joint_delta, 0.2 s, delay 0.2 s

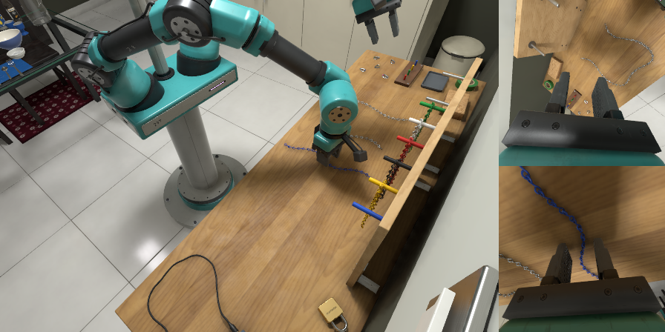R joints -26 68 70 -22 54 44, 720 77 830, 0 0 -100, -4 -100 0, 36. L joints -7 24 103 -49 32 -26, 697 281 1097, 50 5 -86, -78 -40 -48, 36. Camera 988 -419 1472, -50 39 -78, 69 72 -9

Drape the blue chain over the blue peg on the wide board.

R505512505494483504500
